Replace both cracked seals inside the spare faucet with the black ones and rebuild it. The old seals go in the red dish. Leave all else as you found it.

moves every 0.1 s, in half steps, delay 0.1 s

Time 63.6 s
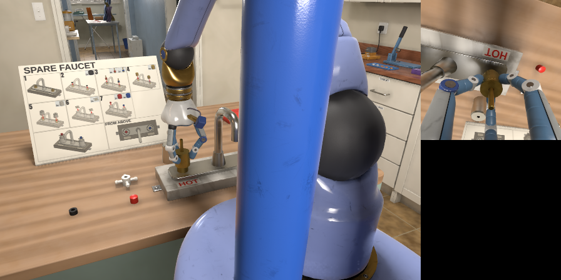C524 R484584430500600499404500472032t500477646i521512646m480512647e518463385

R501500498500440500500
R501500498500478500500
hold
hold
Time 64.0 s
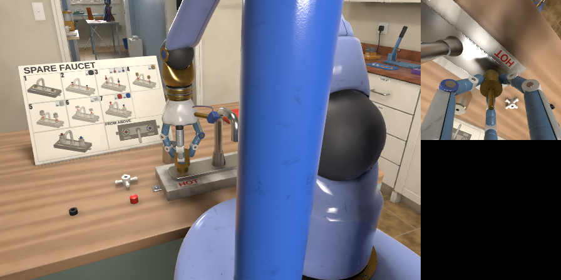C524 R484584430500600500415500447032t500477646i521512646m479512647e520463386

R501498498
R501496498
R501492498
R501488498
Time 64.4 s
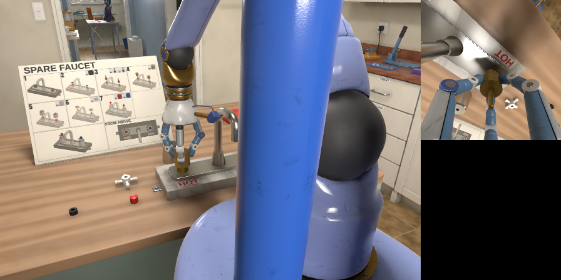C524 R484584430500600500415500447032t500477646i521512646m480512647e521463386

R501488498
Rt500508497i489493496m513495495
hold
Ri488493495
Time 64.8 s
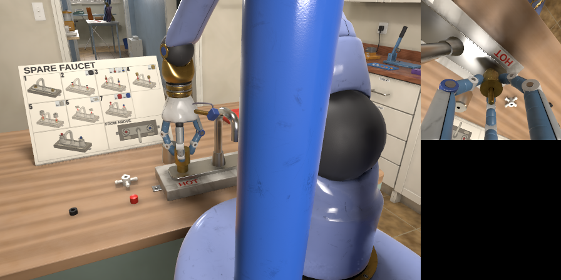C524 R484582430500600500415500448032t500477646i522512647m480513647e521462385

Rm512494495
R500496500
R500488500
R500476500
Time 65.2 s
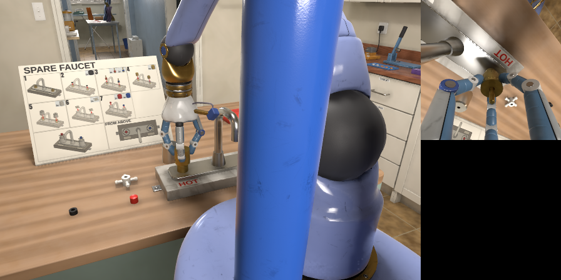C524 R484581430500600500415500448032t500477646i523512647m481513647e521462385

R500464500t500510496i485493493m513492494
R500454500t500511495i483492492m514491493
R500442500t500512495i481491491m516490492
R501436498
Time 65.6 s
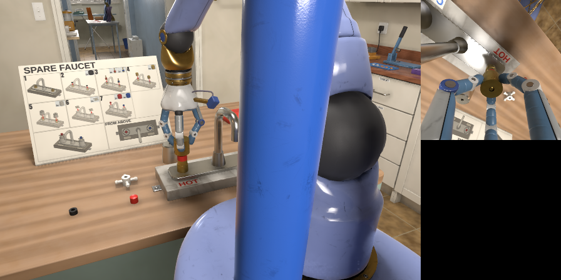C524 R484572430500600500415500448032t500477646i522512647m480512647e523459380

R501440498i482491492
R499450497
R492464482500506500500
R483480459500512500500
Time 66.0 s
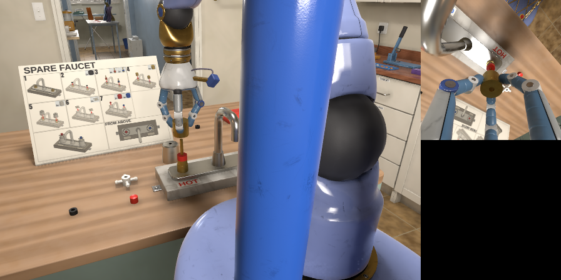C524 R483562428500600500414500449032t500477646i522512647m480512647e525455374

R475502437500516500500
R468524424500516500500
R465542418498516499500
R465554418498516499500
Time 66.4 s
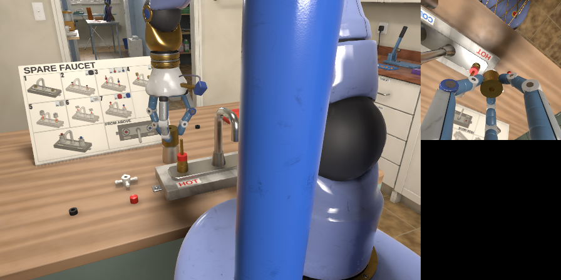C524 R477566413500600500409501460032t500477646i521512647m480512647e523453368

R468568424499516502500
R472576433499514502500
R478582448500514500500
R482584461500516500500
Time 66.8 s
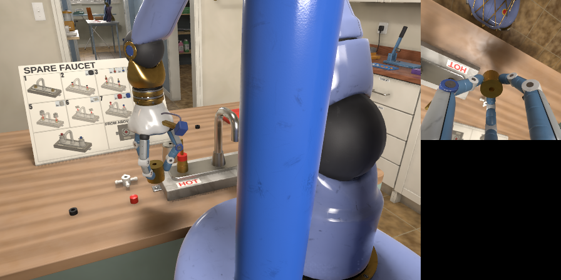C524 R471582399501600500405501470032t500477646i521512647m480512647e514456371

R490576476499516502500
R496562486499514502500
R500544496
R500528500500504500500
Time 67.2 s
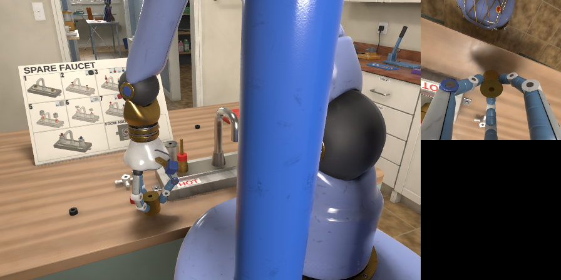C524 R470596395501600500402501479032t500477646i521512647m480512647e505463376

R500514500
hold
R500500500
hold
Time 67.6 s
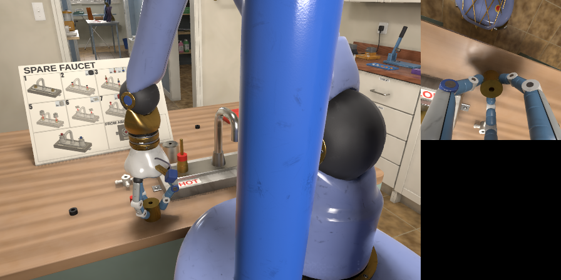C524 R470598395501600500402501480032t500477646i521512647m480512647e504464377

hold
hold
hold
R500500500502498501500t500506498i491495497m509496497
Rt500499500i499500500m501500500
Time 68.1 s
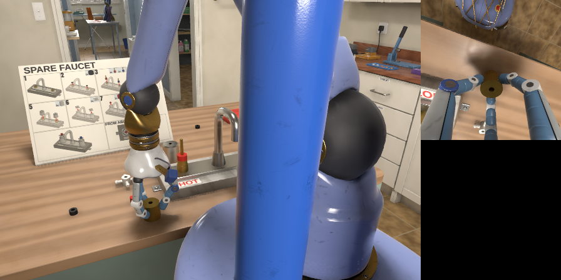C524 R469598395500600500402500480032t500477646i522512647m480512647e503464377

Ri501500500m499500500
R500498500t500499500i501501500m499501500
R501490498t500498500i502501500m499501500
R503480499500502500500t500498500i502501500m498501500
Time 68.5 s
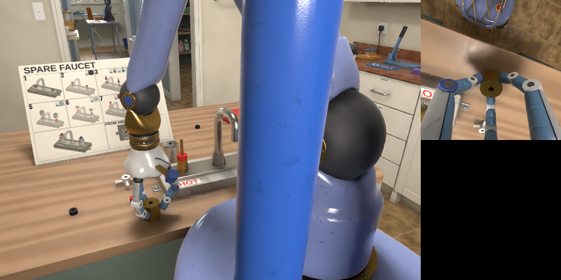C524 R469597395500600500402500479036t500474647i523513647m478513647e504463376

R502468501t500493500i505503500m493504499
R500460500t500494500m493504499
R501452503500506500500m495503499
R504446509500512500500m499501500
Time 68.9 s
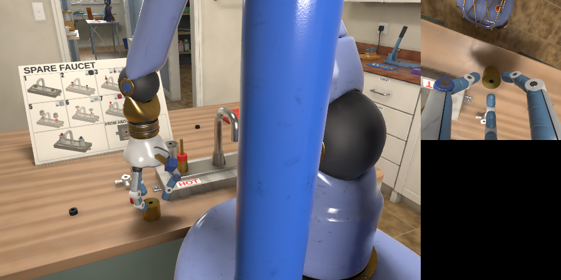C524 R470589396500600501402500482049t500468647i528516647m471517646e509459372

R510438524498514499500
R516430538498516499500
R521432554500516500500
R526438566500516500500
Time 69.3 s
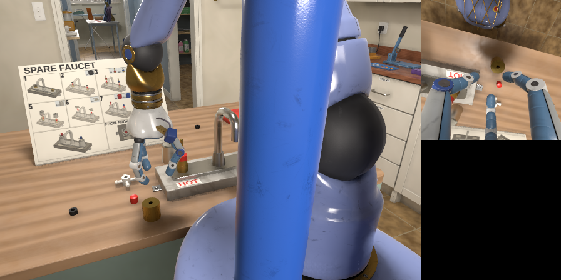C524 R473575403500600500400500493049t500467647i528516647m472517647e517454368

R530448575500516500500
R534458581500514500500
R534470581500514500500
R533484579500516500500e498510526
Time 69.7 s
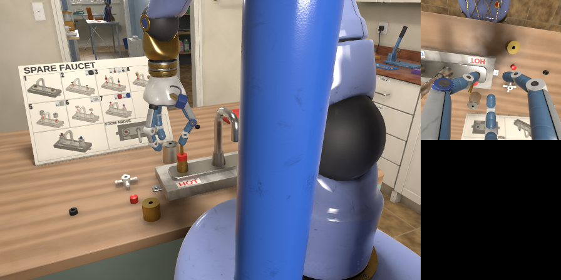C524 R479566420499600500400499504049t500467647i528516647m472517647e522454370

R527502564501516498500e492514528
R519518546501514498500
R509530525
R504538509502504501500
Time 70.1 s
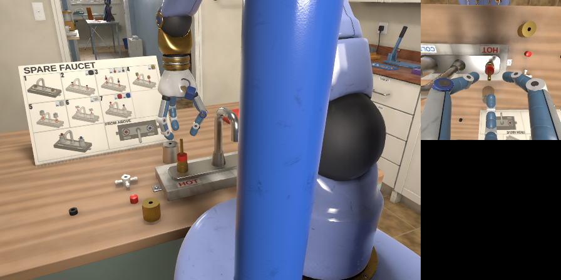C524 R484569430500600499401500514049t500467647i528516647m472517647e520457377

R500538500
R501534498
R500524500
R500516500
